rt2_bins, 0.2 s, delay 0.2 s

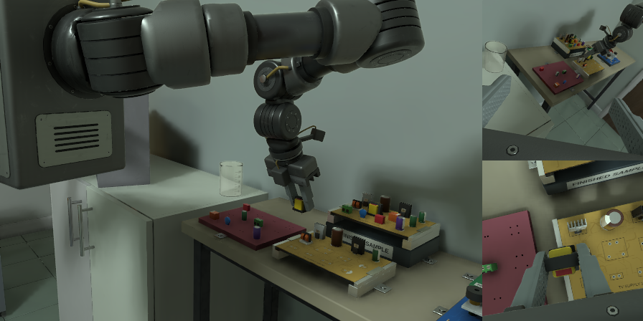R 498 -314 116, 43 -10 -90, -23 -97 0, 32. L 386 311 334, 42 -87 -28, -86 -47 17, 110. Base. Camera -278 -702 387, 79 57 -21, 59 -81 3

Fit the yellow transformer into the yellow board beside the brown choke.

0 125 118 105 128 128 128 192 128 128 128 128 128 128 0 128 128 128
